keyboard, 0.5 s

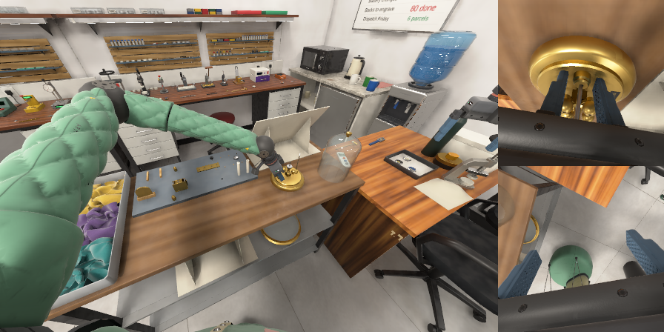R 655 281 428, 0 100 1, 89 0 -47, 110. L 145 557 563, 44 89 13, -29 0 96, 33. Base. Head 4 41. Camera 603, 0 66 75, 100 0 0

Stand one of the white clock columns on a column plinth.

R> f1 w1 L> a13 r28 s4 x1
